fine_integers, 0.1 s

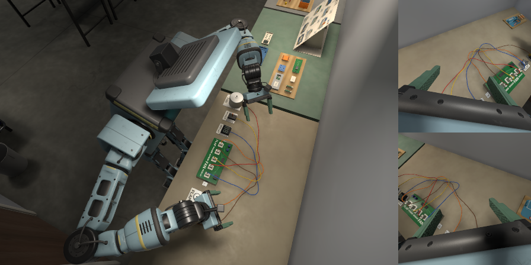R 453 -277 209, 48 47 -74, 70 -71 0, 110. L 449 194 210, 48 -49 -73, -71 -71 1, 110. Base. Camera 456 -445 1081, -23 43 -87, 90 43 -3
45339,-27712,20937,-24946,-10262,-9627,11000,44891,19446,21014,24754,-10244,9760,11000,0,0,0

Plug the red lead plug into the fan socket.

done
